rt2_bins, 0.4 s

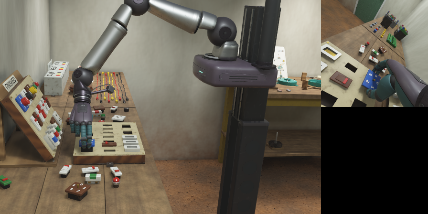R 579 167 71, -2 0 -100, 0 100 0, 49, tips 15 15 124, 24 78 125, 7 78 125, -10 43 56, -22 41 51. Base. Camera 549 1355 559, -18 -94 -28, -98 17 6

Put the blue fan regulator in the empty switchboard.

0 128 128 122 128 128 128 164 128 128 128 128 128 128 128 128 128 128 128 128 128 128 128 128 128 128
